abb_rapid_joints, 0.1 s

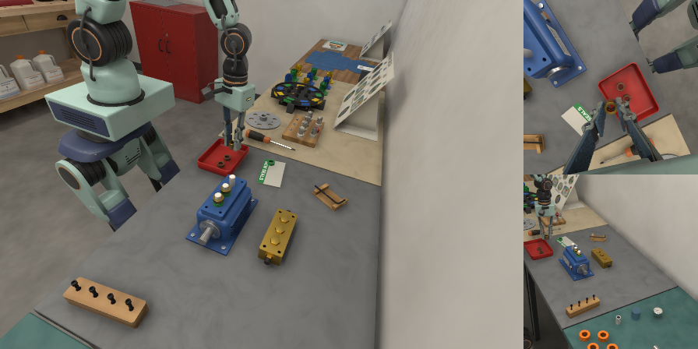R joints -10 18 4 133 -3 30 -59, 364 80 108, 0 -1 -100, -97 25 0, 23. Torso joints 390. Base. Camera 651 -516 541, -22 73 -64, 92 37 10
MoveAbsJ [-10.4,18.0,3.6,132.7,-3.1,29.6,-59.2], vmax, fine, tool0;
g_MoveTo 23.4;
Set_torso [389.6];
Set_base [0.0,0.0,0.0];

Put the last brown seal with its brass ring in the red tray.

MoveAbsJ [-16.2,20.6,5.0,134.6,-3.8,25.2,-53.5], vmax, fine, tool0;
g_MoveTo 17.7;
Set_base [-0.1,0.0,0.0];
